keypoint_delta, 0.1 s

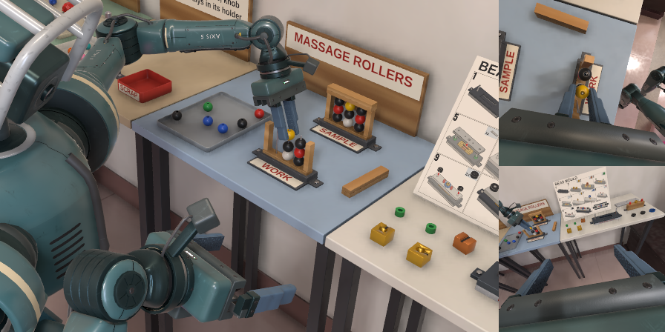R 22 547 619, 65 42 63, 69 0 -72, 110. L 113 731 1251, 26 93 -26, -69 -1 -72, 22. Base. Camera 820, 2 55 84, 100 -4 0

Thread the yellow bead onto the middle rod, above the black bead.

R500500500 L500506500516500516484500484 B500500500
